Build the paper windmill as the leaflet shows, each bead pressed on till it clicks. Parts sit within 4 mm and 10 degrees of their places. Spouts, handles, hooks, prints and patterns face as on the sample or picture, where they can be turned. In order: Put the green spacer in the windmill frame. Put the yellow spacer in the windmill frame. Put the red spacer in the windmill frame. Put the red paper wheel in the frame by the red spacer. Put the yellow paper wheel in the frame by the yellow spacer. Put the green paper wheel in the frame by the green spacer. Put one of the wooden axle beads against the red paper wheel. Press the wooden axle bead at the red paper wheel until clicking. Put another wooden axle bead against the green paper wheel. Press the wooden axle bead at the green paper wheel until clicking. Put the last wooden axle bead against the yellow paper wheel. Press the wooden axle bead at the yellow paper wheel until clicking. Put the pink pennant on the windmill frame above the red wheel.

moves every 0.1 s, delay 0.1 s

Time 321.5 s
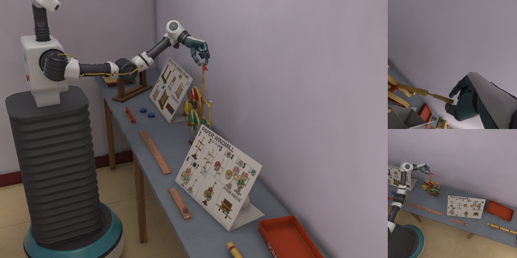C528 R511672740520562424597499525005t515532624i515561626m507543574r490540566l479539559e417682745

R500498500
hold
R500498501
hold
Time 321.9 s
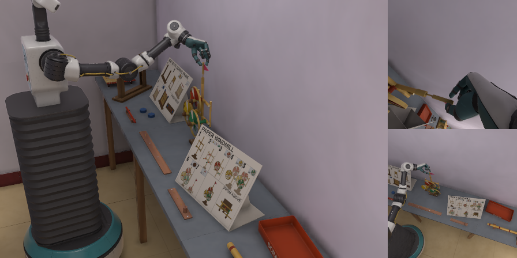C528 R512672740520562424597499525005t515532624i515561626m506543574r490540566l479539559e418681745

R500498501
hold
R499498500
R499498500
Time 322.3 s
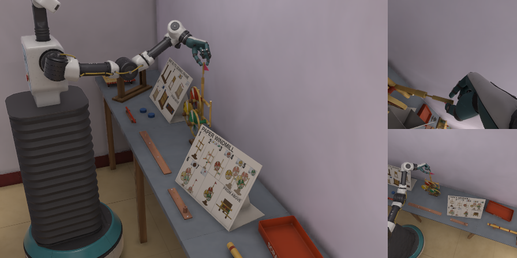C528 R513672740520562424597499525005t515532624i515561626m506543574r490540566l479539559e418680745

hold
hold
Rt500494500i499506500
hold
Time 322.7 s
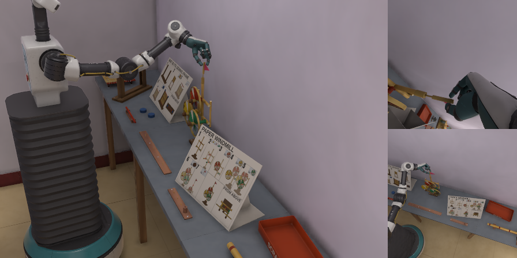C528 R513672740520562424597499525005t515532624i515561626m506543574r490540566l479539559e418680745

Ri500506500
hold
hold
hold
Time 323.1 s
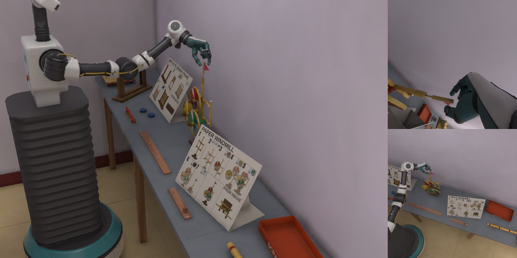C528 R513672740520562424597499525014t515527624i515567626m506543574r490540566l479539559e418680745

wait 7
R498499500t501502500i500498500
R499499499t501503499i500497499m500500499r500500499
R499499499t500504500i500496500m501500500r500500501
Rt500502500m500500499r500500499
Rt500502500i500497500m500500501r500500501
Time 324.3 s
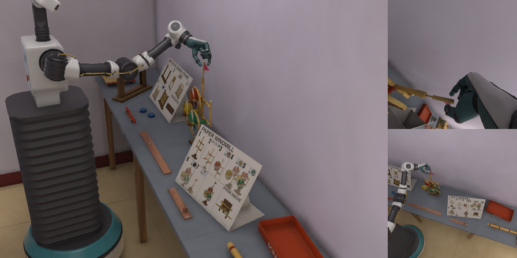C528 R513672740520562424597499525010t515529624i516565625m506543574r490540565l479539559e418681745

Rt500503500i500494500
Rt500504500
Ri500495500
Rt500504500i501496500
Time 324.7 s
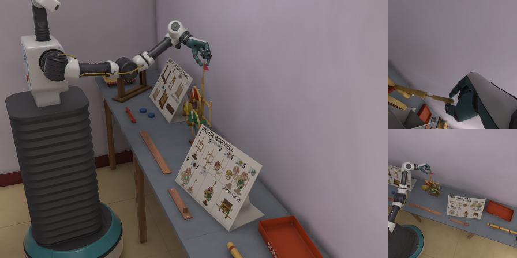C528 R513672740520562424597499525004t515532624i516560626m506543574r490540566l479539559e418681745

Rt500504500
Ri500498500
Rt500501500i500497499m500500499r500500499
Rm500500498r500500498l500500499
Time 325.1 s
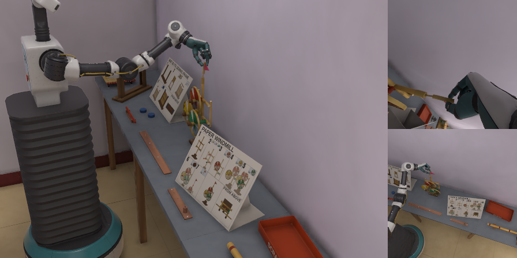C528 R513672740520562424597499525000t515535625i516558626m506543574r490540566l479539559e418681745

Rt500500499
Rt500501499m500500498r500500498l500501498
R498498500t500502499
hold
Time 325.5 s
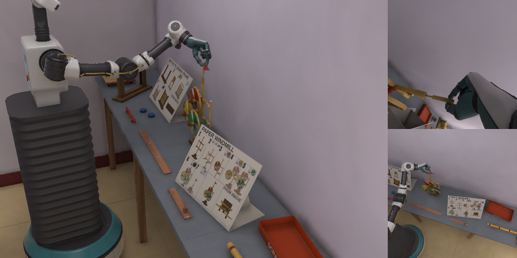C528 R513672740520562424597499525001t515534624i516556626m506543572r490540564l478539558e418681745

hold
R497498501500503500500
R496498502500506500500
R495497503500508500500
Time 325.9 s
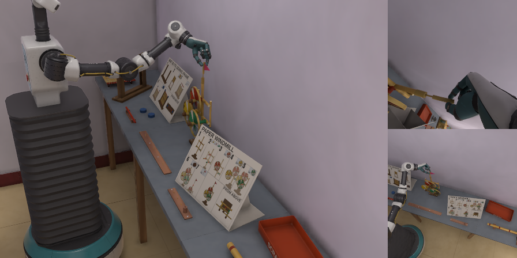C528 R513672739519562424597499524001t515534624i516556625m506543572r490540564l478540557e418680745

R495497503500508500500
R495497502500507500500
R495498502500507500500
hold
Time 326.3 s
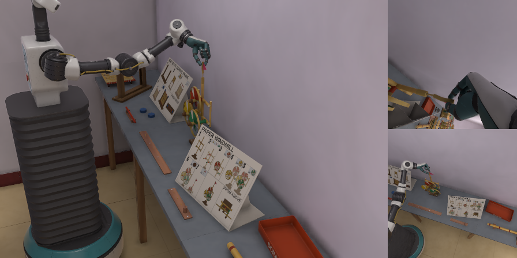C528 R511672740511562422599499514001t515534624i516556625m506543572r490540564l478540557e418675746

R498497501500502500500
hold
hold
hold
